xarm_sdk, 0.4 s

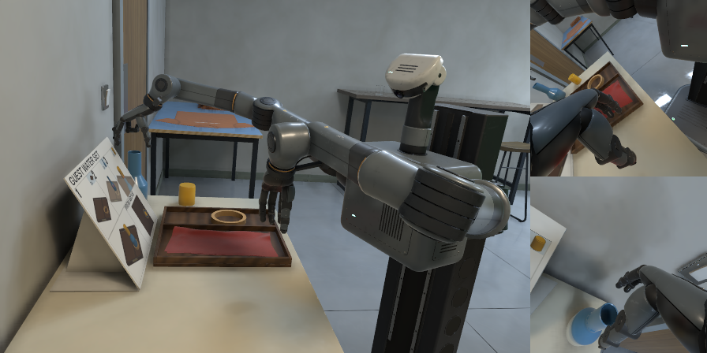R 539 -739 221, 0 -1 -100, 86 -52 0, 87, tips 17 -6 124, 28 95 126, 6 99 125, -13 40 67. L 346 -91 169, 6 17 -98, 35 92 18, 73, tips 17 -2 124, 28 -91 125, 6 -92 124, -17 -91 121. Base. Camera 850 666 543, -49 -82 -28, -87 49 9
right.set_servo_cartesian([539.0, -738.7, 221.2, 179.9, 0.6, 58.8])
right.set_gripper_position(766)
right.move_thumb(16.8, -5.8, 123.7)
right.move_index(28.0, 95.2, 125.6)
right.move_middle(5.6, 99.3, 124.7)
right.move_ring(-13.1, 40.3, 66.9)
left.set_servo_cartesian([345.8, -90.6, 169.4, 169.8, -0.5, 159.1])
left.set_gripper_position(644)
left.move_thumb(16.9, -2.3, 123.7)
left.move_index(27.6, -91.1, 124.9)
left.move_middle(5.6, -92.0, 124.3)
left.move_ring(-16.6, -91.4, 121.5)
base.move(0.0, 0.0, 0.0)

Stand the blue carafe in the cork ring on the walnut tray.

right.set_servo_cartesian([535.3, -741.5, 174.7, 179.9, 0.5, 58.8])
right.set_gripper_position(639)
right.move_thumb(16.9, 4.2, 124.9)
right.move_index(27.8, 89.7, 125.0)
right.move_middle(5.6, 90.9, 124.7)
right.move_ring(-13.1, 40.3, 65.9)
left.set_servo_cartesian([345.5, -90.8, 169.5, 169.7, -0.5, 159.1])
left.set_gripper_position(643)
left.move_thumb(17.0, -2.6, 123.8)
left.move_index(27.7, -90.6, 125.0)
left.move_middle(5.6, -92.2, 124.1)
left.move_ring(-16.7, -91.1, 121.5)
